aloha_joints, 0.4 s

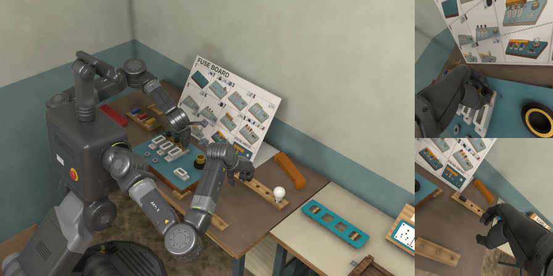R joints 143 105 -114 130 78 -81 27, 359 -416 172, 0 0 -100, 100 0 0, 31, tips 15 24 124, 23 69 125, 6 70 125, -10 40 66, -22 39 60. L joints 105 -1 -102 98 74 -106 141, 431 -41 82, 0 0 -100, -72 -70 0, 17, tips 15 -30 124, 24 -61 125, 6 -63 125, -10 -42 56, -22 -42 51. Torso joints 223. Base. Camera -507 -1193 1272, 53 58 -62, 74 -67 1
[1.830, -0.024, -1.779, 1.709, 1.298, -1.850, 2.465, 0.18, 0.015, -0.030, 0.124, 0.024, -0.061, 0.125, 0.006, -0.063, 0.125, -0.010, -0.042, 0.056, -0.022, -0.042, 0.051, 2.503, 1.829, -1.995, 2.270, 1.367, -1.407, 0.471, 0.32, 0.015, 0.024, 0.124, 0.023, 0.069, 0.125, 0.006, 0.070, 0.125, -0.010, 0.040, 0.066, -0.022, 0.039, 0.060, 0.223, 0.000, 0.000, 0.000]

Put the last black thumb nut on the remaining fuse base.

[1.822, -0.026, -1.784, 1.707, 1.292, -1.846, 2.468, 0.02, 0.016, -0.042, 0.120, 0.023, -0.054, 0.123, 0.006, -0.057, 0.123, -0.010, -0.042, 0.057, -0.022, -0.042, 0.051, 2.503, 1.829, -1.996, 2.270, 1.366, -1.407, 0.471, 0.32, 0.015, 0.024, 0.124, 0.023, 0.069, 0.125, 0.006, 0.071, 0.125, -0.010, 0.040, 0.066, -0.021, 0.039, 0.060, 0.223, 0.000, 0.000, 0.000]
